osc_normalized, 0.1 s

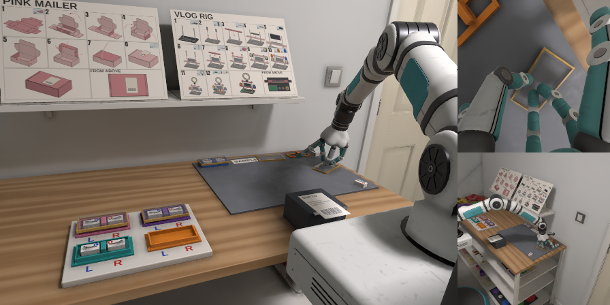R 727 -332 38, 26 0 -97, -97 1 -26, 12, tips 0 -15 145, 101 -33 138, 8 10 145, -9 11 144, -107 -34 135. Base. Camera -149 446 453, 87 -36 -34, -37 -93 4

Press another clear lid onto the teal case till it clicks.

[-0.049, 0.000, 0.005, 0.002, 0.024, -0.001, 0.82, 0.000, 0.000, 0.000, 0.000, 0.000, 0.000, 0.000, 0.000, 0.000, 0.000, 0.000, 0.000, 0.000, 0.000, 0.000, 0.000, 0.000, 0.000]
